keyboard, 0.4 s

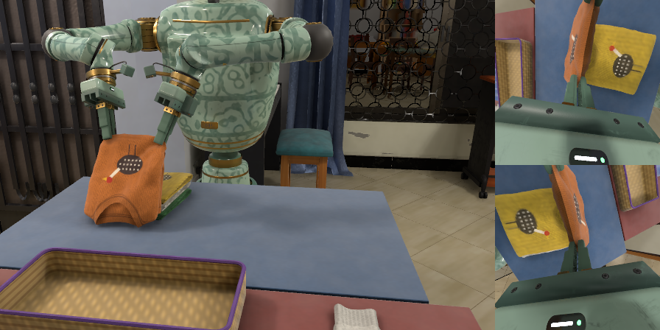R -326 255 969, 17 87 -46, -26 -41 -88, 4. L -197 257 937, -39 88 -28, 25 39 88, 5. Base. Camera 437, 0 32 95, 100 0 0

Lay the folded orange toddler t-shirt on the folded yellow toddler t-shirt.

R> d7 f17 w24 k2 x4 L> d8 f17 w24 k2 j1 x5
